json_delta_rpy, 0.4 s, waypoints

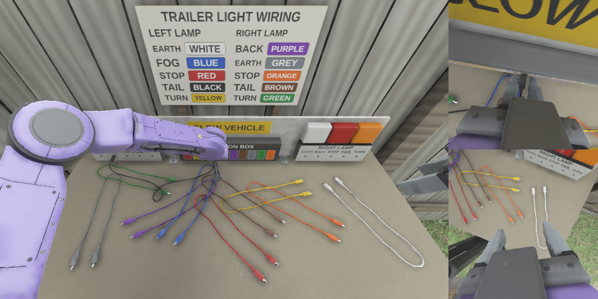R 374 -406 285, 32 20 -93, 54 -84 0, 75. L 624 41 61, 50 0 -86, 0 -100 0, 23. Base. Head 0 46. Camera 130 1 626, 69 1 -72, 1 -100 0

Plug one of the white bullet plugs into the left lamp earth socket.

{"right": {"position": {"x": 2.6, "y": -50.6, "z": -71.8}, "rotation": {"roll": 1.8, "pitch": -2.8, "yaw": -9.4}, "grip": 0.56}, "left": {"position": {"x": -43.8, "y": 37.2, "z": 58.0}, "rotation": {"roll": 0.0, "pitch": 1.0, "yaw": -3.1}, "grip": 0.34}, "base": {"forward": 0.1, "left": 0.0, "turn_left": 0.0}}
